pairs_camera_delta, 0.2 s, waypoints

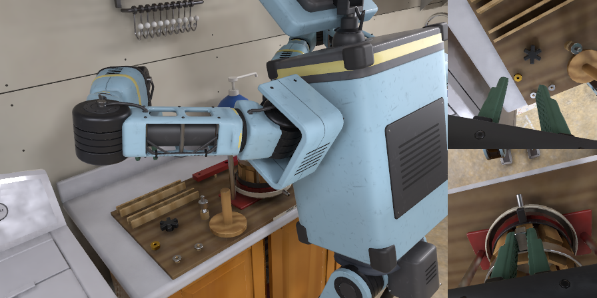R 177 34 1161, 9 90 43, -77 34 -54, 14. L -212 17 1003, 7 90 42, 100 -5 -5, 38. Base. Camera 679, -8 -91 -42

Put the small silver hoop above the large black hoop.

R: position x=+0 y=+8 z=+4 rotation rx=+0.4 ry=-0.2 rz=+0.2 grip=-14 | L: position x=+0 y=+0 z=+0 | base forward=+0 left=+0 turn_left=+0.0
